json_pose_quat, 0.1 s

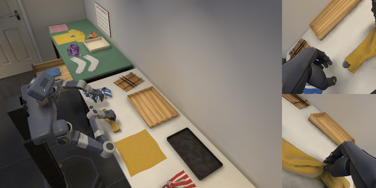R 475 -26 869, 25 4 -97, 96 13 25, 0, tips 14 38 125, 22 50 126, 4 50 126, -13 47 121, -28 49 109. L 449 199 902, 0 0 -100, -98 18 0, 34, tips 15 -22 124, 21 -71 126, 4 -71 125, -13 -72 122, -28 -73 109. Base. Camera 109 -1141 2159, 38 65 -66, 86 -50 0
{"right": {"position": [0.475, -0.026, 0.869], "rotation": [0.082, 0.652, 0.747, 0.096], "gripper": 0.000, "thumb": [0.014, 0.038, 0.125], "index": [0.022, 0.050, 0.126], "middle": [0.004, 0.050, 0.126], "ring": [-0.013, 0.047, 0.121], "little": [-0.028, 0.049, 0.109]}, "left": {"position": [0.449, 0.199, 0.902], "rotation": [0.000, -0.642, 0.767, -0.001], "gripper": 0.034, "thumb": [0.015, -0.022, 0.124], "index": [0.021, -0.071, 0.126], "middle": [0.004, -0.071, 0.125], "ring": [-0.013, -0.072, 0.122], "little": [-0.028, -0.073, 0.109]}, "base": [0.000, 0.000, 0.000]}

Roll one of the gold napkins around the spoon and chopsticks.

{"right": {"position": [0.479, -0.026, 0.857], "rotation": [0.079, 0.657, 0.744, 0.091], "gripper": 0.001, "thumb": [0.017, 0.061, 0.116], "index": [0.020, 0.038, 0.121], "middle": [0.004, 0.044, 0.122], "little": [-0.028, 0.050, 0.109]}, "left": {"index": [0.022, -0.071, 0.126], "ring": [-0.012, -0.072, 0.122]}}
